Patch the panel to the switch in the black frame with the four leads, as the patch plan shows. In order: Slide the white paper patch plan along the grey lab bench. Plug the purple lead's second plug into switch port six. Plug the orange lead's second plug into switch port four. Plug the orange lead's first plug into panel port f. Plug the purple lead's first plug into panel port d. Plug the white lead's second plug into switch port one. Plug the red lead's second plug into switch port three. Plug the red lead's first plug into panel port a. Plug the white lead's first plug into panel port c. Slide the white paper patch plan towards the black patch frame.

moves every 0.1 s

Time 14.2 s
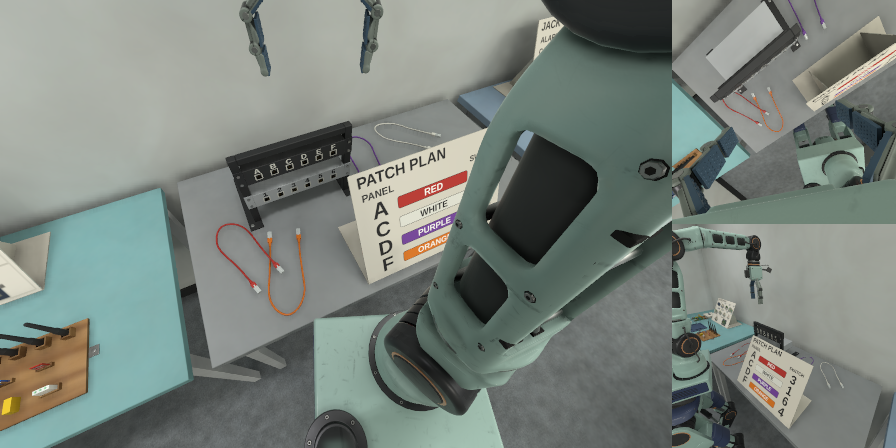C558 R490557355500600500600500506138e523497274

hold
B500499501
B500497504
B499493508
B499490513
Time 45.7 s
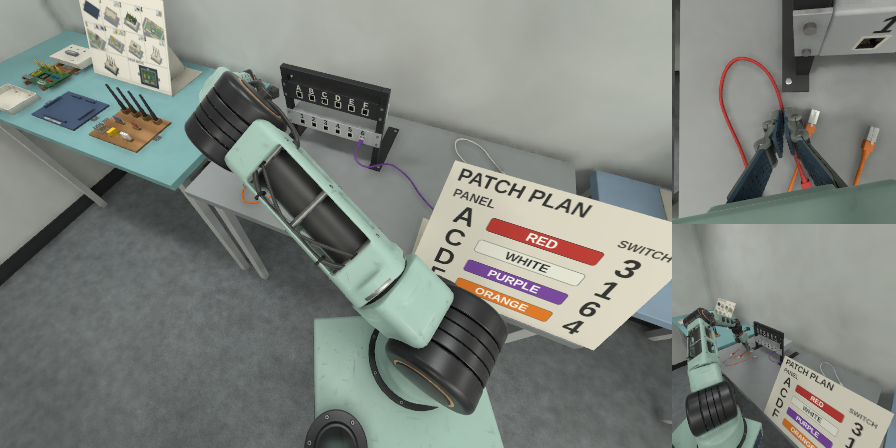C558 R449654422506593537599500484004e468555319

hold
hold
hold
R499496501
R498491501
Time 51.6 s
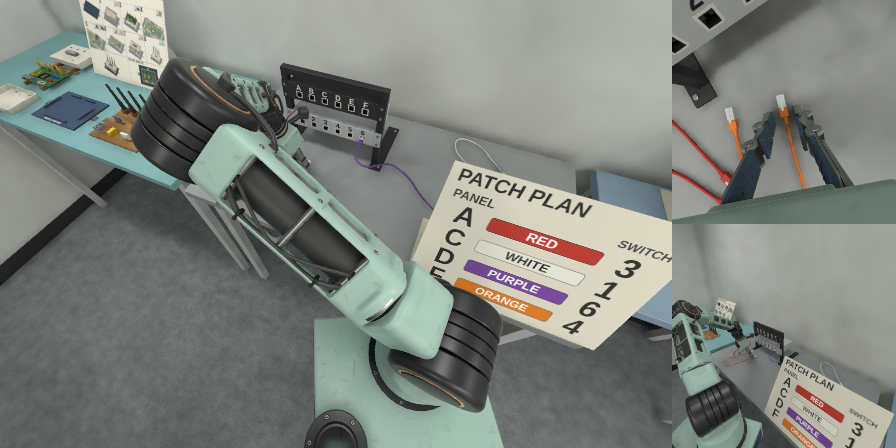C558 R470654401521594527578500437030e464545307

R502504502
R500500500
hold
hold
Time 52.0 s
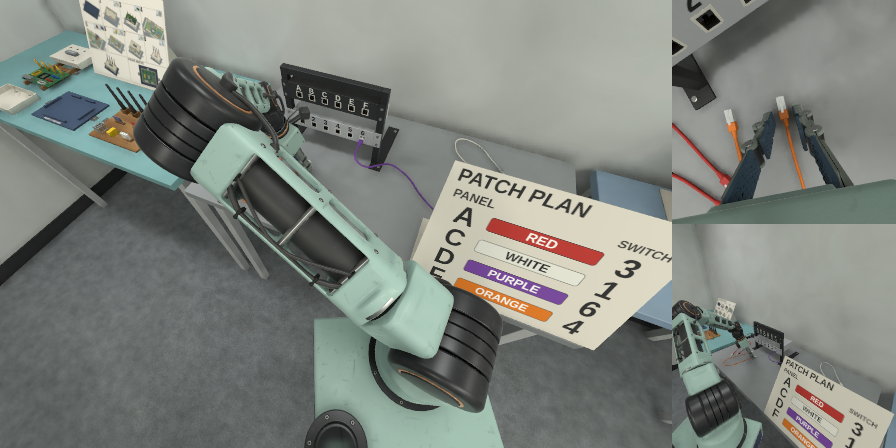C558 R471654402521594527578500437030e464545307

hold
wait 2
R500500501500500500470
R501500501
hold
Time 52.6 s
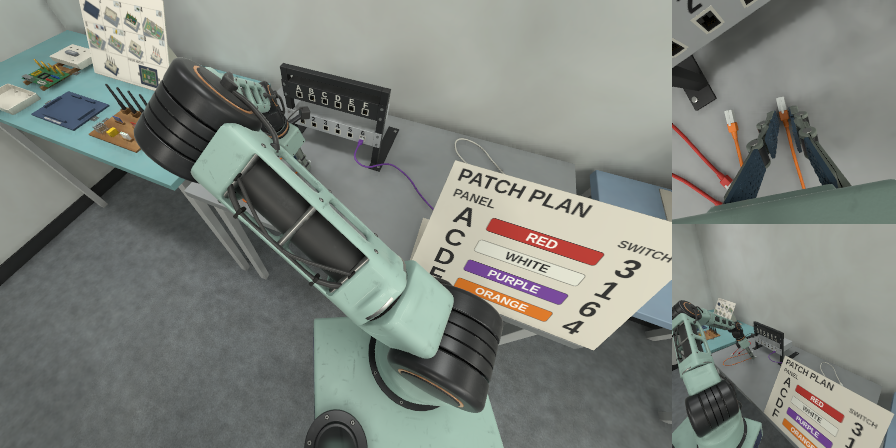C558 R471654402521594527578500437013e464545307

hold
hold
hold
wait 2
R500496500
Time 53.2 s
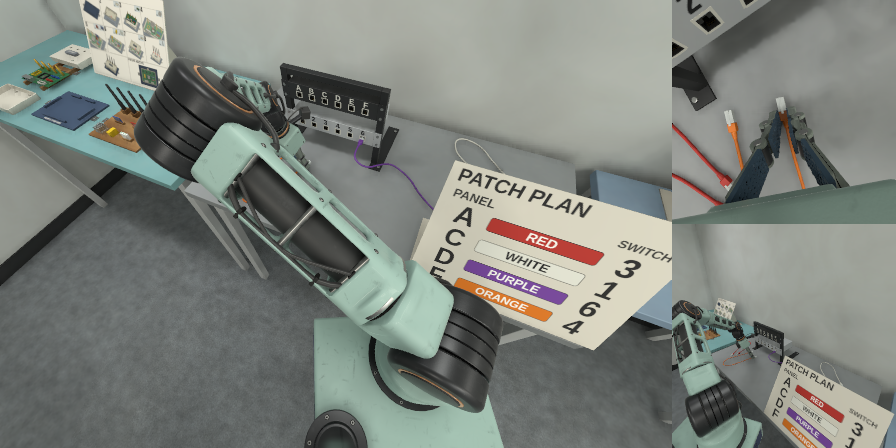C558 R471654402521594527578500437012e464545307

R501490500
R503479500500498499500
R507469499501496498500
R514462498502492496500
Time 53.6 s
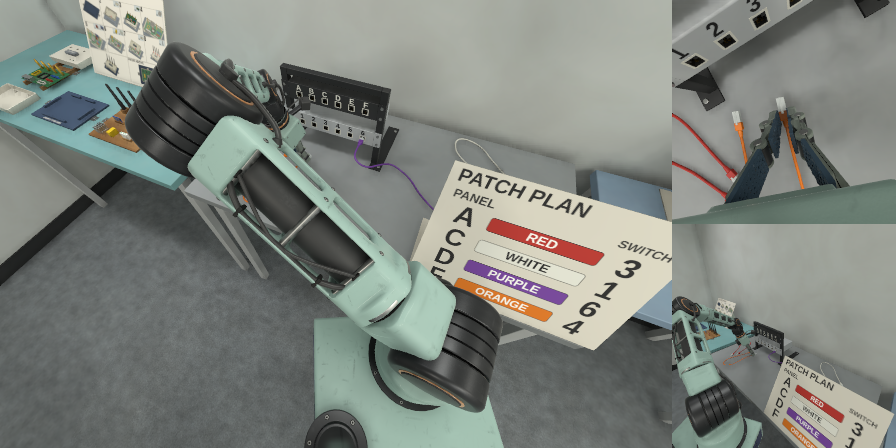C558 R472646402522594528579500439012e466540305

R522460497504487494500
R531464496506483493500
R536472497507481493500
R533484501507482494500
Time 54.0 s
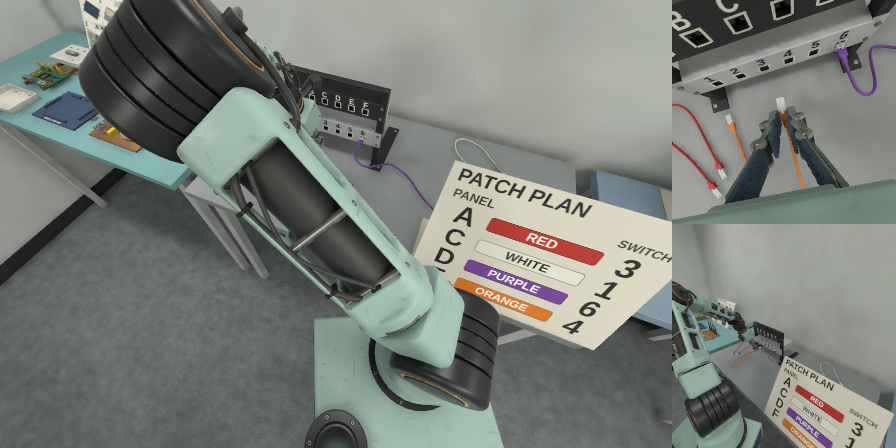C558 R485631401521589541592497460012e474525296

R527495506505487495500
R518504511503493497500
R511509513
R506509511
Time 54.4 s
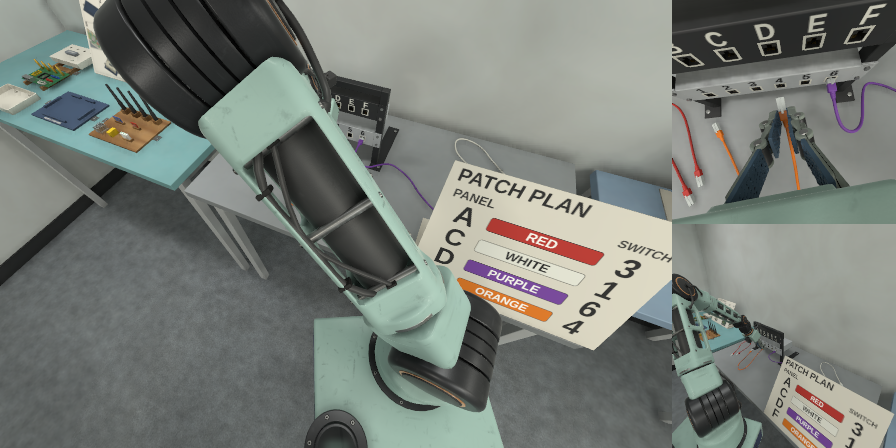C558 R493631404519585549596494472012e479522298

R503507507
R501503504
hold
hold
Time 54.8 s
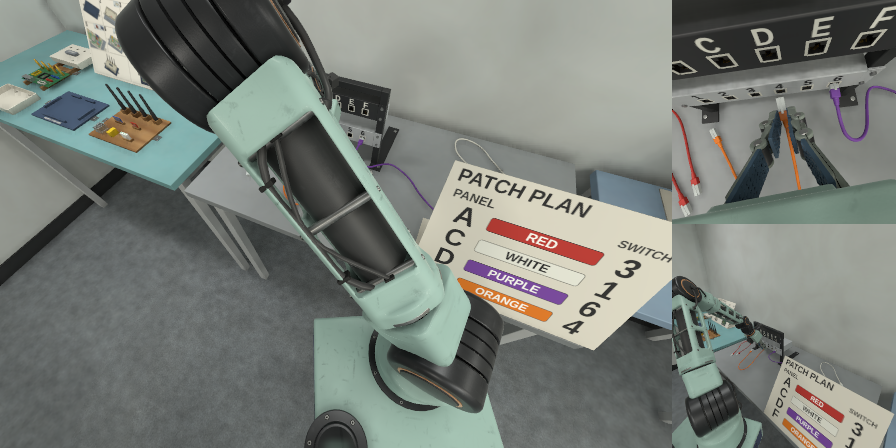C558 R494633407519585549596494472012e479523301

R500500499
hold
R501501501501499499500
R502502502502498499500
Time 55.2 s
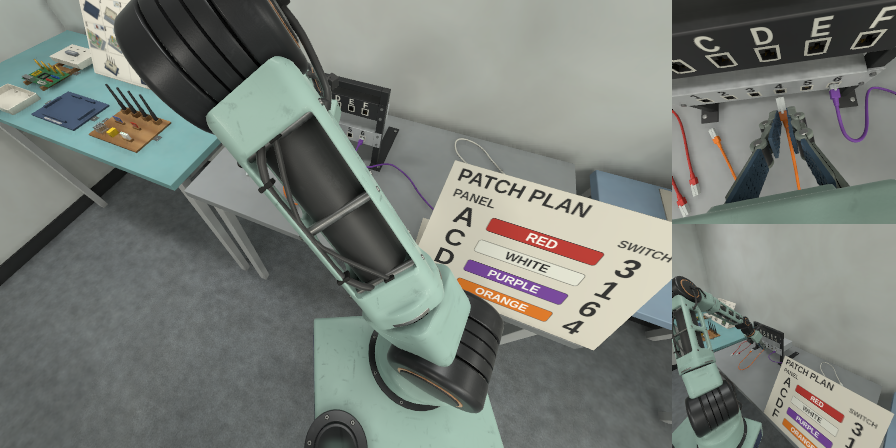C558 R495633407520585550596494473012e479523300

R503502503
R503502503
R501502503
R501501503
